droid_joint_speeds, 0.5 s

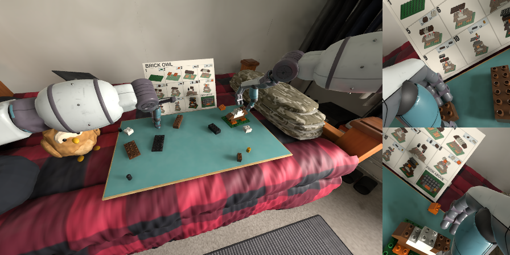R joints -20 115 47 104 85 -41 28, 790 -380 113, 0 3 -100, 97 23 0, 43, tips 21 25 153, 33 88 155, 9 88 154. L joints 121 39 -91 108 48 -81 83, 802 83 45, 0 0 -100, -98 -18 0, 36, tips 21 -30 153, 34 -87 154, 9 -86 154. Torso joints 272. Camera 262 -13 481, 73 -12 -68, -16 -99 0

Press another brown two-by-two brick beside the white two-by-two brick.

[0.08, -0.14, 0.07, 0.16, 0.14, -0.08, -0.32, 0.65, 0.002, 0.003, 0.000, 0.000, 0.000, 0.000, 0.000, 0.001, 0.002, 0.00, 0.00, 0.00, 0.00, 0.00, 0.00, 0.00, 0.77, 0.000, -0.001, 0.000, 0.000, 0.013, 0.000, 0.000, 0.002, 0.000, -0.002]
